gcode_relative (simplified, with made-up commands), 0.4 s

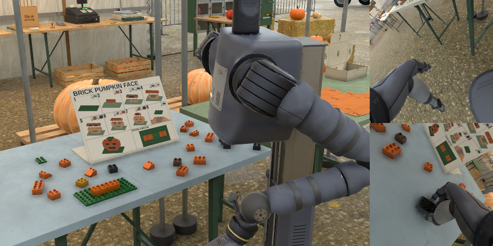R -76 -565 820, 0 0 -100, 95 -31 0, 16, tips 15 24 124, 16 67 125, 7 43 74, -10 40 66, -21 39 60. L 186 249 795, -6 -2 -100, -100 -6 6, 96, tips 15 12 123, 21 -106 124, 4 -106 125, -13 -107 122, -28 -104 102. Base. Camera 416 1112 1523, -17 -93 -34, -98 18 0

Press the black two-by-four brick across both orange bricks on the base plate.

T1 G91 G1 X18.9 Y2.6 Z30.2 A-0.1 B0.2 C-1.0 S0.6
T1 M100 (thumb) 3.3 23.9 -10.5
T1 M100 (index) 4.5 -22.0 -11.2
T1 M100 (middle) 0.1 0.1 -4.1
T1 M100 (ring) 0.1 -0.2 -4.3
T1 M100 (little) 0.7 0.5 -3.9
